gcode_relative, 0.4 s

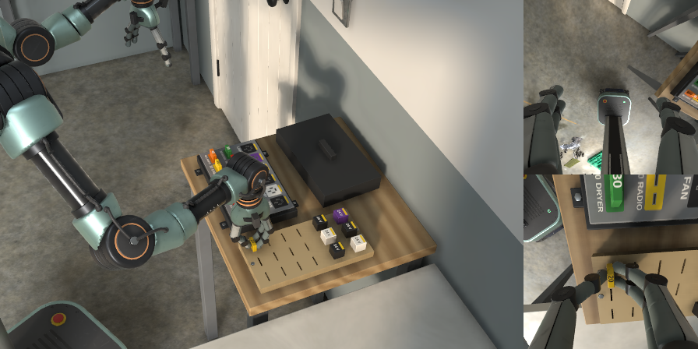R 417 -488 21, 5 -2 -100, 89 -44 5, 6, tips 0 -12 146, 12 11 148, -12 11 147. L 617 69 196, 0 0 -100, 0 -100 0, 126, tips 0 75 145, 12 -74 147, -12 -74 147. Base. Camera -318 -1155 1243, 53 46 -71, 66 -75 1

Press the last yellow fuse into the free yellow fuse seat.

T1 G91 G1 X2.5 Y2.0 Z32.7 A0.0 B0.0 C0.0 S0.0
T1 M100 (thumb) 0.0 33.1 -29.2
T1 M100 (index) 0.0 -29.1 -18.5
T1 M100 (middle) 0.0 -29.1 -19.5
